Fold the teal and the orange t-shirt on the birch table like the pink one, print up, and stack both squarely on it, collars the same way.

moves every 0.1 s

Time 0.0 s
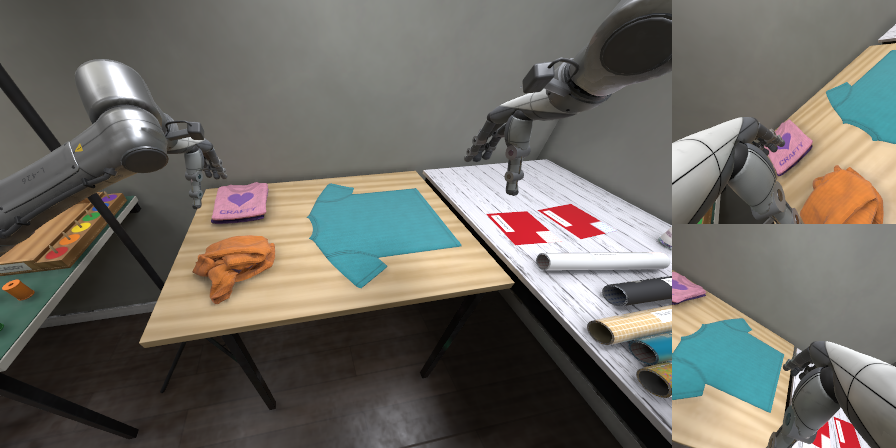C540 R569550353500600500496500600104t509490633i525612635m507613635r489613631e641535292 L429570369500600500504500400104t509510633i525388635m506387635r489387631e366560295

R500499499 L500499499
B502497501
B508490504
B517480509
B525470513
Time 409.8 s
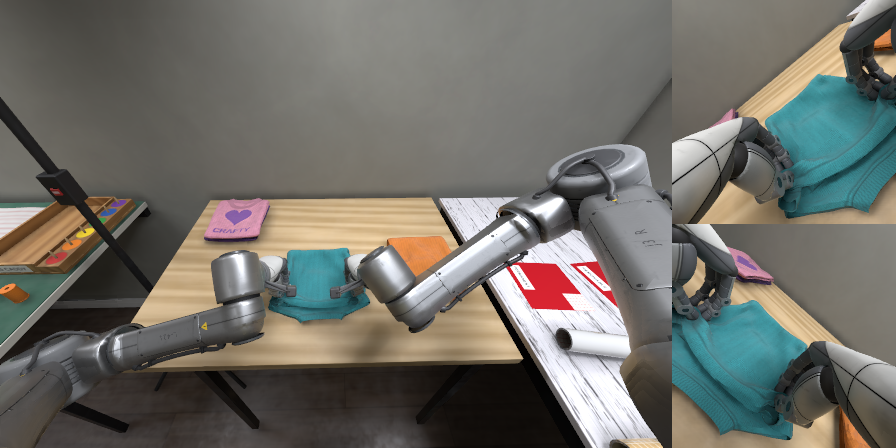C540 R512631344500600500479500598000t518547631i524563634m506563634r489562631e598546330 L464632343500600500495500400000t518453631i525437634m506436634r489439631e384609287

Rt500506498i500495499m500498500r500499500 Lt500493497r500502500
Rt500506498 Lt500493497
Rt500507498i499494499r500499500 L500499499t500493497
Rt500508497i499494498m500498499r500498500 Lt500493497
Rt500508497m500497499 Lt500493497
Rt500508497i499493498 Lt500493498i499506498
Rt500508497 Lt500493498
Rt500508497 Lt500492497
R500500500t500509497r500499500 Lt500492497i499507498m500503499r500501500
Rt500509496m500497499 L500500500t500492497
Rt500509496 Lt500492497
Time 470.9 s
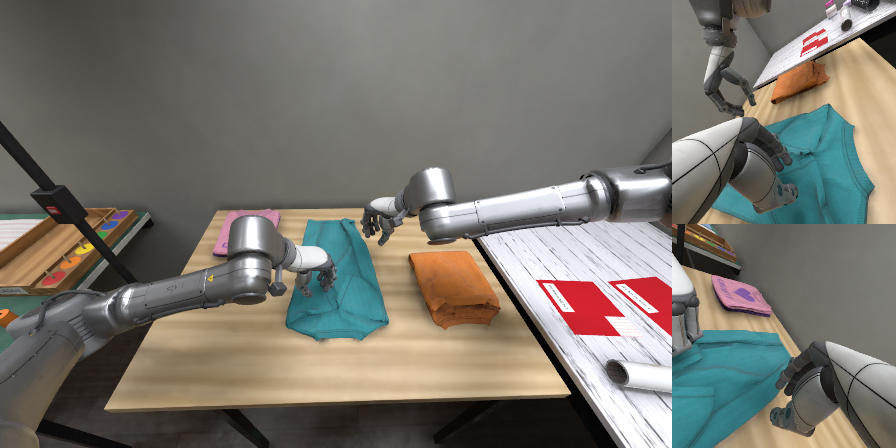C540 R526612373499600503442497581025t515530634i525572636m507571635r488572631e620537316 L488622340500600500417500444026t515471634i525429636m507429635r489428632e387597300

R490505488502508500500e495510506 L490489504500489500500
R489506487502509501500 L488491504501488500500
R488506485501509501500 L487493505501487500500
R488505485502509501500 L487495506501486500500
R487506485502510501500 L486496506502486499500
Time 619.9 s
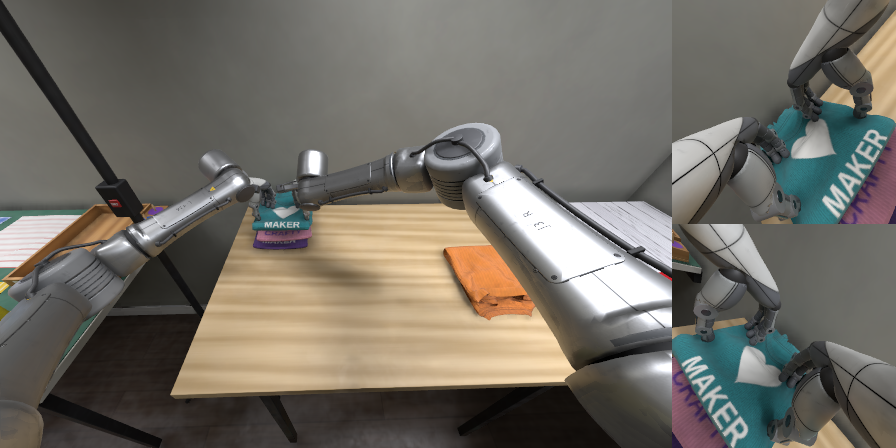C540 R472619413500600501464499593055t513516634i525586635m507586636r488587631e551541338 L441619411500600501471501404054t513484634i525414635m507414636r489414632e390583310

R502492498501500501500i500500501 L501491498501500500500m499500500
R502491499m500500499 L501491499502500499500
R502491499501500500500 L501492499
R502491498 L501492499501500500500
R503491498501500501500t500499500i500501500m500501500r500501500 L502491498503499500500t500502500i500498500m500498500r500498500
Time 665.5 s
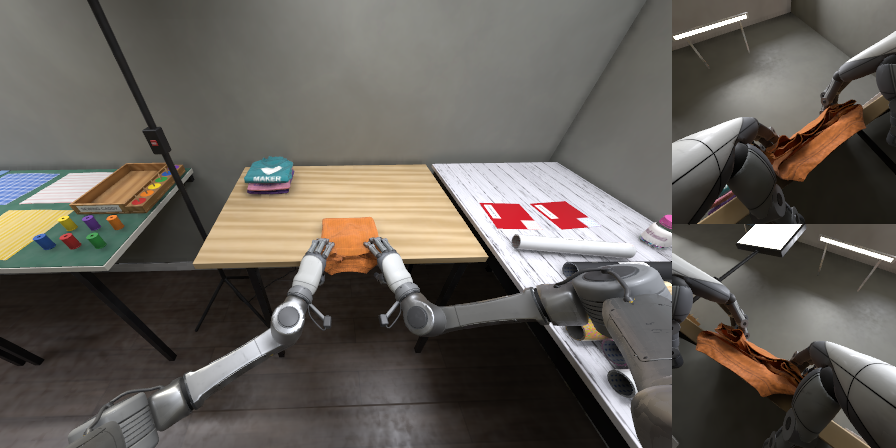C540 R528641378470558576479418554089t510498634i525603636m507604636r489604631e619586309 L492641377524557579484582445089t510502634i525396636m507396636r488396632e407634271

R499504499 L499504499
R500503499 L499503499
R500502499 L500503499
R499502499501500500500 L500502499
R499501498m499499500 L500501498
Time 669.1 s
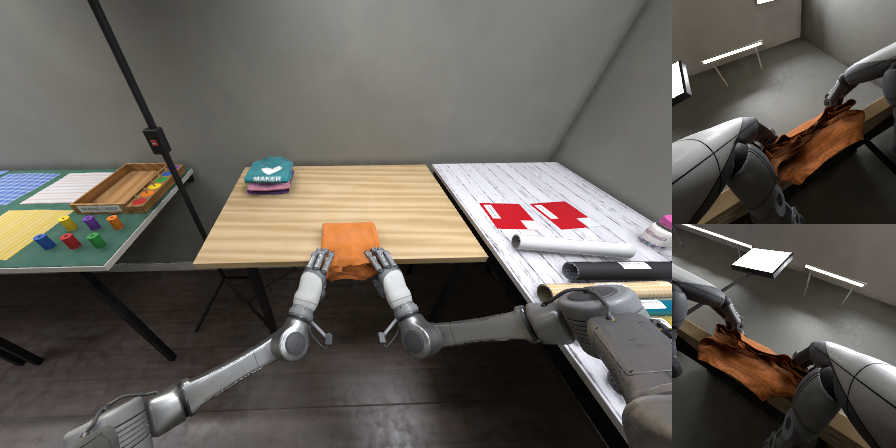C540 R527644373467542585485409539089t510498634i525603636m506604635r489605631e616596305 L493644371526542587488591460089t510502634i525397636m506397636r488396632e406634269

R499492500i500498500m500498500r500499500 L500492500i500499499m500501499r500501500
R499490500t500501500i500500499m501500500r500496500 L500490501t500497500i500502500m500503500r500503500
R499490501t500505500i500498500m500499500r500493500 L500490501t500495500m500502500r500506500
R499492501t500500499r500499500 L500492500t500501500i500502500r500500499
R499494501t500502500i500495501m500495500r500499500 L500495500t500499500i500504500m500504500r500501500
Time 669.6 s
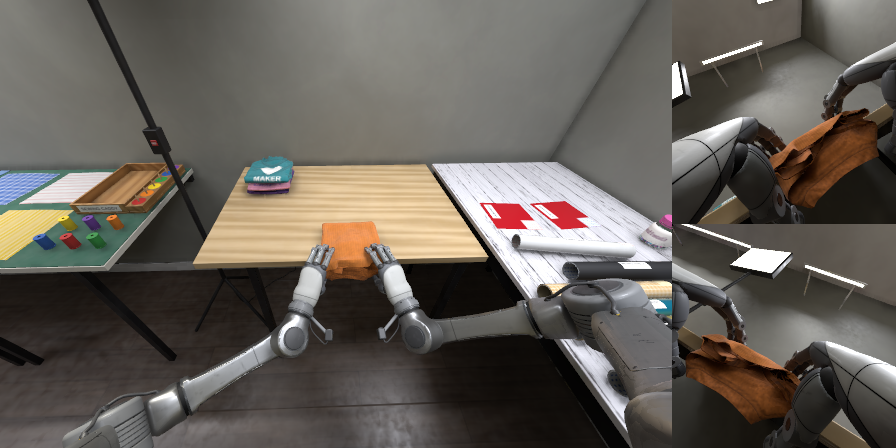C540 R527640373467543584485409540085t510500634i525601635m506602635r489600631e617593306 L493640372526542587488591460084t510500634i525399636m506399635r488399631e406634269

R500496500t501504500i500495500m500495500r500496500 L500496501t501497500m500505500r500504500
R500496500t501505500m500495500 L500496501t501495500i500504500m500505500
R499496501t501504500i500497500m500495500r500495500 L500496500i500504500m500505500r500505500
R499496501t501504500i500495500m500495500r500495500 L500496500t501496500i500504500m500505500r500505500
R499496500t501505500m500495500r500495500 L500496501i500504500m501505500r500505500
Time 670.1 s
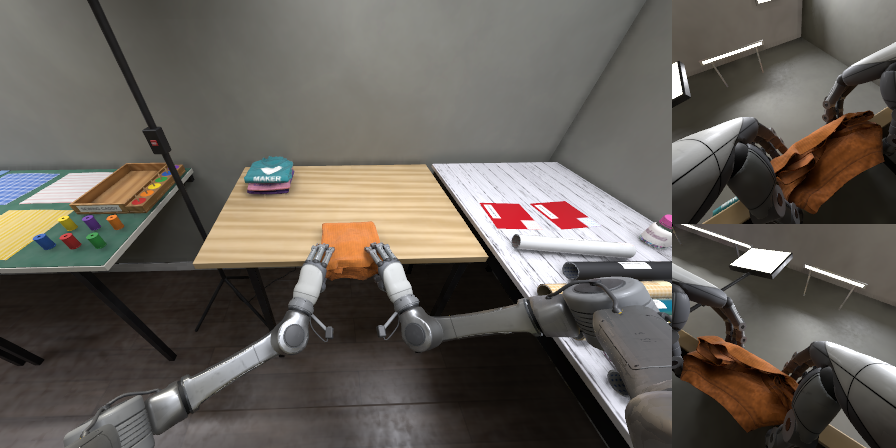C540 R527638374467542584485409540070t511507634i525593636m506593635r489593631e617592307 L493638373526542587488591460071t511493634i524406636m506408635r489407631e406634270

R499496500t501506500i500496500m500495500r500495500 L500496501t501495500i500505500m501505500r500505500
R499496500t501505500i500495500m500495500r500495500 L500496500t501493500m500505500r500505500
R500496499t501505500m500495500r500495500 L500496499t501495500i500505500m500505500r500505500
R500496499t501504500i500495500m500495500r500495500 L500496498t501496500i500504500m500505500r500505500
R499496498t501504500i500495500m500495500r500495500 L500496498t501495500i500506500m500505500r500505500
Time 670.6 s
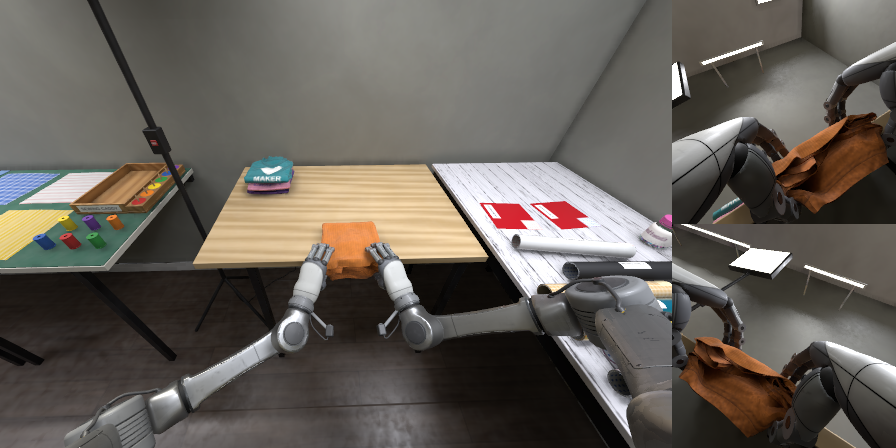C540 R527637374467542584485409539055t513515634i525586636m506585635r489585631e618591307 L494636373526542587488591460056t513486634i524413636m507416635r489415631e406634270

R498496498t501504500i500495500m500495500r500495500 L500496498i500505500m500505500r500505500
R499496498t501505500i500495500m500495500r499495500 L500496498t501495500i500505500m500505500r500505500
R499496498i500495500m500495500r499495500 L500496498t501496500i500505500m500505500r500505500
R499496498t501505500i500495500m500495500r500495500 L501496498t501495500i500505500m500505500r500505500
R499495498i500495500m500495500r500495500 L501496498i500506500m500505500r500505500
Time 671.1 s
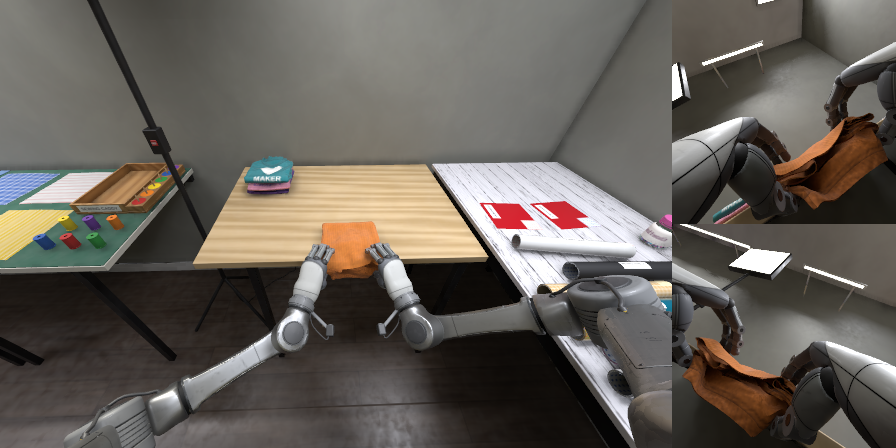C540 R526635374467542584485409540040t514521634i525578636m506577635r489577631e618591307 L494635372526542587488591460040t514479634i524422636m507424635r489423631e406635269

R499495498t501505501i500494500m500495500r500495500 L500496498t501495500i500506500m500505500r500505500
R499496498t501507501i500494500m500495500r500495500 L500496498i500506500m500505500r500505500
R499497498t501505500i500494500m500495500r500495500 L500496498t501495500i500506500m500505500r500505500
R499496498t501506500i500495500m500495500r500496500 L500496498t501493500i500506500m500504500r500505500
R500496498t501506500i500495500m500495500r500496500e499496503 L500496498i500506500m500504500r500505500
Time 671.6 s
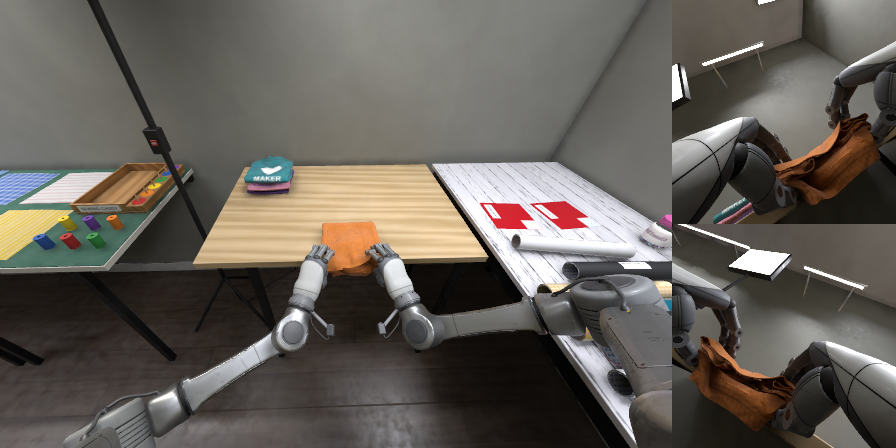C540 R526633373467542584485409540023t515530634i525569636m506569636r489569632e619590307 L494633372526542587488591460024t515471634i524431636m507431635r489431631e406635269

R500496498i500495500m500495500r500496500 L500496498t501496500i500505500m500504500r500505500
R499496498t501505500i500495500m500495500r500495500 L500496498t501495500i500505500m500505500r500505500
R499496498t501506500i500495500m500496500r500495500 L500496498i500504500m500505500r500504500
R499495498t501506500i500495500m500495500r500495500 L500496497t501495500i500505500m500506500r500505500
R499496498t501506500i500493500m500494500r500494500 L500496497t501495500i500507500m500506500r500506500
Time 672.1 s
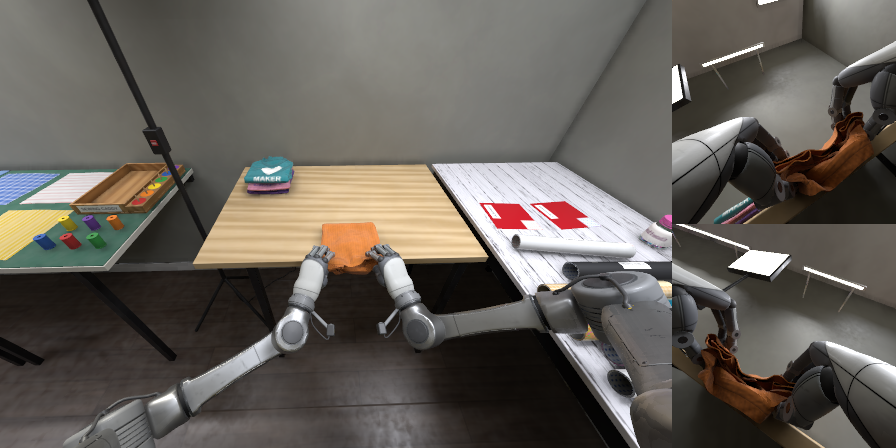C540 R526631372467542584485409540009t516537635i525562636m506562636r489562632e619589307 L494631371526542587488591460011t516466634i525438636m507439636r489439632e406635268

R499496498t501506499i500493499m500494499r500494500 L500496498t501495500i500507499m500506499r500506500
Rt501507499i500492499m500493499r500494500 Lt501494500i500508499m500507499r500506500
Rt501503499i500492498m500493499r500494499 Lt501493499i500508498m500507499r500506500
Rm500493499r500494499 Lt501497499m500507499r500505500
Rt501510498i498494498m500496498 Lt501489498i498506498m499504498
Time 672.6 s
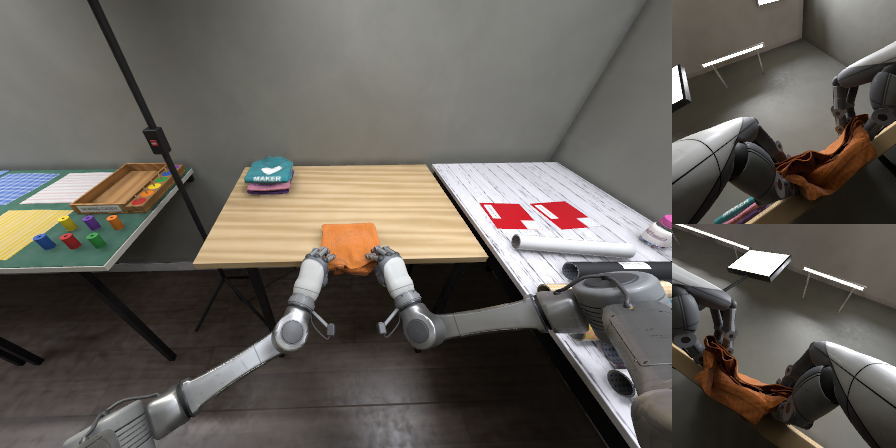C540 R526631372467542584485409539005t516534636i526555636m507556637r488552631e619588307 L495631371526542587488591460006t516467636i526445636m507444637r489448632e406635268

Rt502520495i497491497m500495497r500498500 Lt502480494i497510496m499506496
Rt503528490i496487494m499493495 Lt503471490i496514494m499508495
Rt504530489i496484494m499490495 Lt503471489i496516493m499510495
Rt504529489 Lt503472490
Rt503529489 Lt503472490
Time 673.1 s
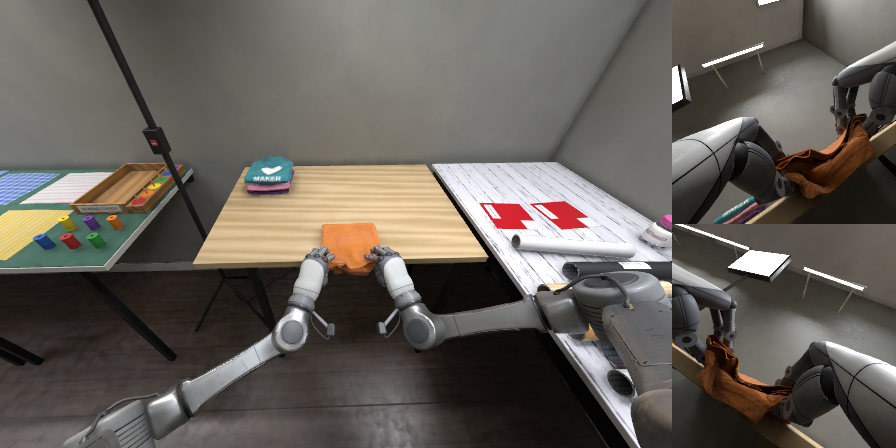C540 R526631372467542585485409539003t516537636i528554636m507558637r488552632e619588307 L495631371526542587488591460004t516463635i525443636m506442637r489448632e406635268

Rt504529489 Lt503472490
Rt504529489 Lt503473490
Rt504529489 Lt503473490
Rt504529489 Lt503473490
Rt504529489 Lt503473490
Rt504529489 Lt503473490
R500496500t504529489 L499496500499500500500t503473490
R500491502498500499500t504529489 L499491502498500501500t503473490
R499487503497500499500t504529489 L500487503497500501500t503473490
R499485504496499499500t504529489 L500485504496500501500t503473490
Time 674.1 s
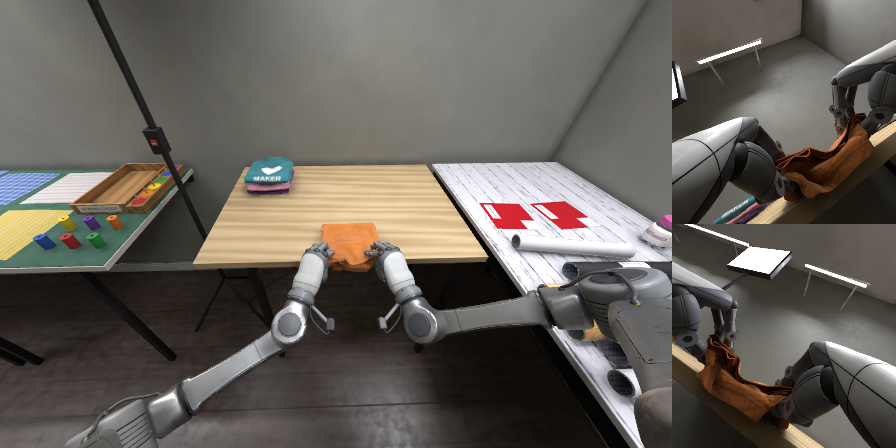C540 R526627373468546583484411543003t516537636i528554636m507558637r488552632e620586307 L495627372526546585487589456004t516463635i525443636m506442637r489448632e407635268

R500485505496499498500t504529489 L499484505496500501500t503473490
R500484506496500498500t504529489 L499483506496500501500t503473490e500495511
R499483507496500498500t504529489 L499482507496500502500t503473490e499493516
R499481508495500498500t504529489e502481506 L499482508495499502500t503473490e499491518
R499481509494500498500t504529489e502479506 L499481510494499502500t503473490
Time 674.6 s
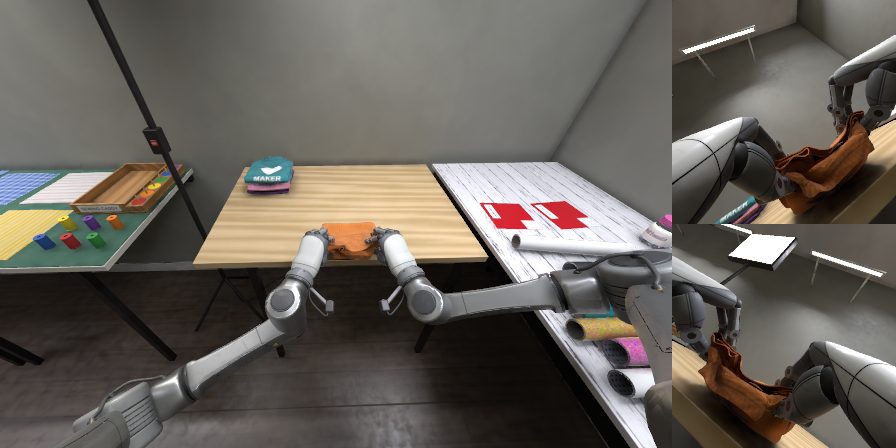C540 R526619378469554578480416550003t516537636i528554636m507558637r488552632e623577309 L494619376524554581485584448004t516463635i525444636m506442637r489448632e407633274

R499480511493500497500t504530489e502478506 L500480511493500502500t503472490
R499480513493500497500t504530489e501478506 L500480512493500502500t503472490
R499479514493500497500t504530489e501476506 L499480514492500503500t503472490
R499478515492500497500t504530489e499474507 L499479515492500503500t503472490
R499479516492500497500t504530489 L499478516492500503500t503472489i496517493
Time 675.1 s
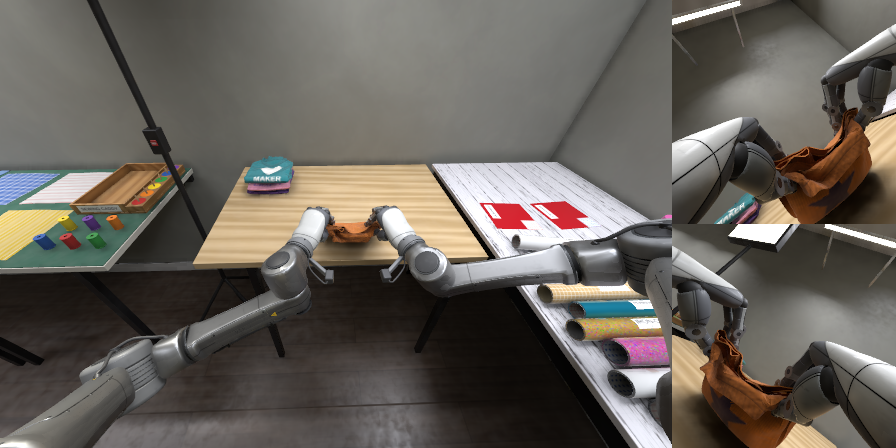C540 R525609385472566569476425562003t516537636i528554636m507558637r488552632e624564312 L494609384522566571481575436004t516463635i525444636m506442637r489448632e405622289

R499479517492500497500t504530489m499489495 L499479517491499503500t503472489
R499479519492501496500t504530489 L499479519491499502500t503472489
R499480519492501496500t504530489i493485494 L499480519492500502500t503472489
R499480517492500497500t504530489e494472508 L498480517492500503500t503472489
R499480513493500497500t504531489e494472506 L498480512493500503500t503472489
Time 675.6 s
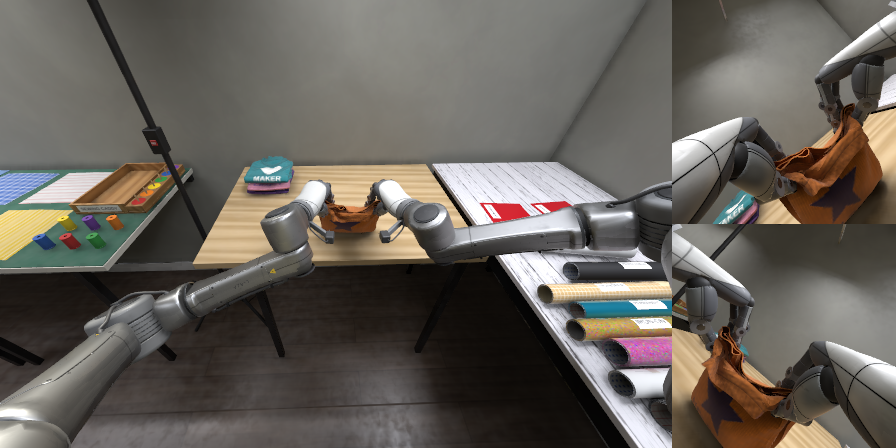C540 R525600394477577559472436572003t516537636i526554636m507557637r488552632e622550315 L494600393519577561478564426004t516464635i526444636m506442637r489448632e405608305

R499479507494500497500t504531488e495472504 L499480507494500502500t503472489
R498480503494500498500t504531488m499489494 L498480504494500502500t503472489
R497481502495500498500t504531488 L497481502494500502500t503472489
R497483502495500498500t504531488 L496482501495500502500t503472489
R496483501496500498500t504531488m498489495 L496483501496500501500t503471489
